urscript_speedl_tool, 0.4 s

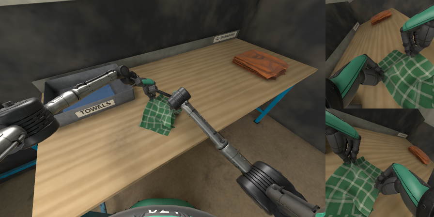R 49 474 437, -15 98 14, 36 -8 93, 0, tips 17 39 125, 21 52 126, 3 46 124, -13 47 121, -28 49 109. L -58 474 511, 20 98 -10, -71 7 -70, 0, tips 17 -40 125, 20 -54 127, 4 -50 126, -13 -47 122, -27 -49 109. Base. Head 0 45. Camera 569, 0 74 67, 100 0 0

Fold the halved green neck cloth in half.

speedl(in_tool([0.003, 0.001, -0.011, 0.00, 0.00, 0.00]), a=5) # right
rq_move(255) # right
set_thumb([0.000, 0.000, 0.000]) # right
set_index([0.000, 0.000, 0.000]) # right
set_middle([0.000, 0.000, 0.000]) # right
set_ring([0.000, 0.000, 0.000]) # right
set_little([0.000, 0.000, 0.000]) # right
speedl(in_tool([0.001, -0.001, -0.012, 0.00, 0.00, 0.00]), a=5) # left
rq_move(255) # left
set_thumb([0.000, 0.000, 0.000]) # left
set_index([0.000, 0.000, 0.000]) # left
set_middle([0.000, 0.000, 0.000]) # left
set_ring([0.000, 0.000, 0.000]) # left
set_little([0.000, 0.000, 0.000]) # left
set_base([0.000, 0.000, 0.000])
set_head([0.00, 0.00])
